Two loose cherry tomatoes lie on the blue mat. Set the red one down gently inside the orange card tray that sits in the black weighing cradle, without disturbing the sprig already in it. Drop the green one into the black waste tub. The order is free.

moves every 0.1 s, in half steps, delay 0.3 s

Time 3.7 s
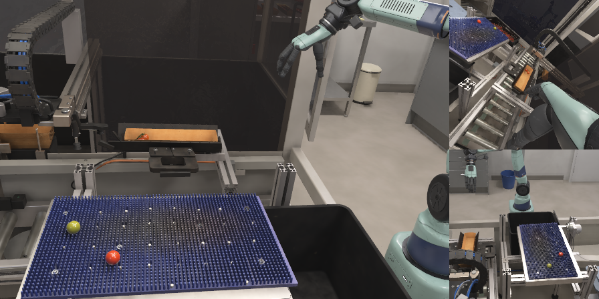C529 R564584530500600500401500483096t515488623i521606624m504606625r487607622l472604602e657535470

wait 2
Ri501500500r500489501l500498501
Ri502500500m501500500r500458494l502476507
Rm502500500r502437467l506446496
Rm502500500r503451448l507440468
Ri501500500l505464455
Rl501490466
Rl500501485
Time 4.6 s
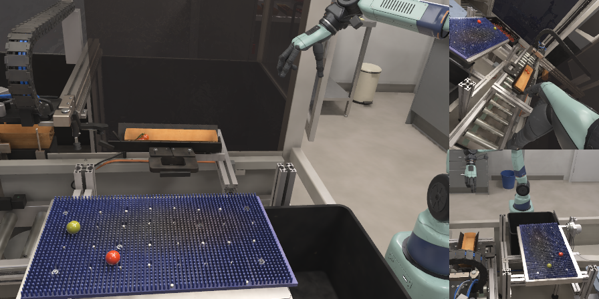C529 R564584530500600500401500483096t515488623i523605624m505606625r489548601l476560605e657535470

Rt500501500i500499500m500499500r500501495
R491502490t500512501i500485501m500488500l500501497
R476504475497502501500i500485501
R452508452495506502500t500514501i500488500m500488500
R434512434492510503500t500512500i500489500m500488500
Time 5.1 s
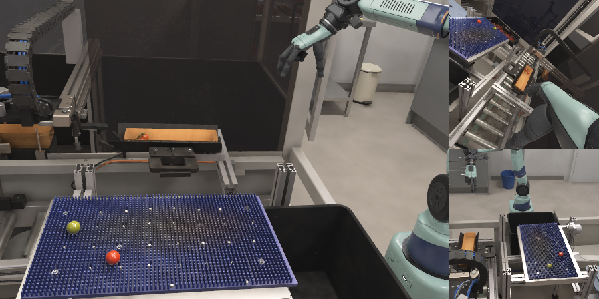C529 R564584530500600500401500483096t515489623i524604625m506605625r490540568l479539561e657535470

R419514419490512504500t500513500i500488500m500488500
R409516411487514505500t500511500i500495500m500488500
R405516405486516507500t500504500i500495500m500495500
R404518402484518507500t500503500m500495500
R404518402484520508500i500498500m500498500
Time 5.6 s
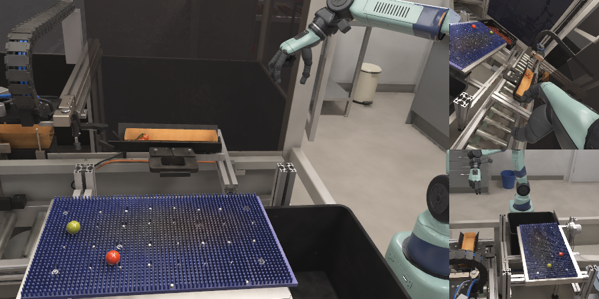C529 R550587516498600494401497489053t515512624i524580625m506582625r490540566l478539559e654535468

R403518404482522508500t501512498i500495499m500493498r500500498l501500498
R405518405482524508500t500504500i500497500m500497500r500500499l501500500
R403516404479524509500t500499500i500501500m500501500r500500501
R404518402479524509500r500500501l500500501e462508515
R403518404479524509500
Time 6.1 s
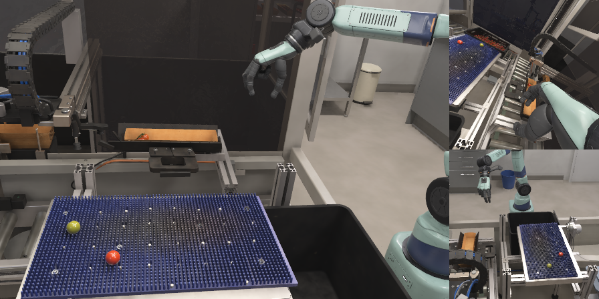C529 R530590496491598483400492505038t516521624i524575625m506574624r490540565l479539558e649535468

R406518403479524509500
R405518405478524511500t500499500
R406518403478524511500
R403518404480526511500
R404518402481524509500
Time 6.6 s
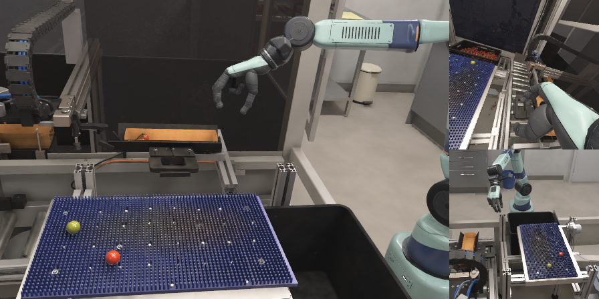C529 R511593478483595472403489521045t515517624i524577625m506577625r490540566l479539559e642537471

R404518402481524509500
R406518403482522508500
R407518401482522508500
R404518402482522508500
R405520400484520508500
